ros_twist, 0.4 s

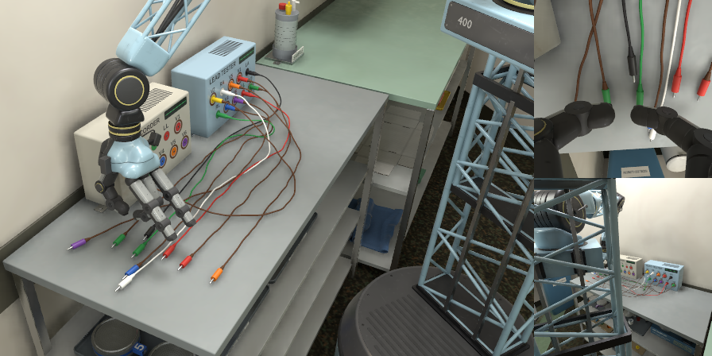R 840 -213 68, 8 12 -99, -52 85 6, 16, tips 0 -21 157, 30 125 157, 0 18 160, -30 125 157. Base. Camera 1052 678 790, -42 -70 -57, -87 49 4

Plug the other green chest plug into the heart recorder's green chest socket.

twist: {linear: {x: 0.040, y: -0.030, z: -0.010}, angular: {x: -0.01, y: 0.00, z: 0.42}}
gripper: {position: 0.016}
thumb: {thumb_x: 0.000, thumb_y: 0.000, thumb_z: 0.000}
index: {index_x: 0.000, index_y: 0.000, index_z: 0.000}
middle: {middle_x: 0.000, middle_y: 0.000, middle_z: 0.000}
ring: {ring_x: 0.000, ring_y: 0.000, ring_z: 0.000}
cmd_vel: {linear: {x: 0.000, y: 0.000}, angular: {z: 0.000}}
